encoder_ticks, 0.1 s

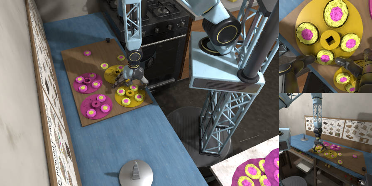R joints -18 42 -7 139 -6 -2 22, 466 63 28, 4 -7 -100, 100 -6 4, 55, tips 0 -41 165, 30 114 165, 0 37 164, -30 114 166. Torso joints 584. Base. Camera 294 915 947, 11 -66 -75, -99 -15 -1
1846,2530,1974,3626,1982,2022,2302,55,0,-41,165,30,114,165,0,37,164,-30,114,166,584,0,0,2048

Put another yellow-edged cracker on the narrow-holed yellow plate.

1845,2532,1973,3626,1983,2020,2302,56,0,-40,162,30,120,161,0,39,166,-30,120,162,584,0,0,2048
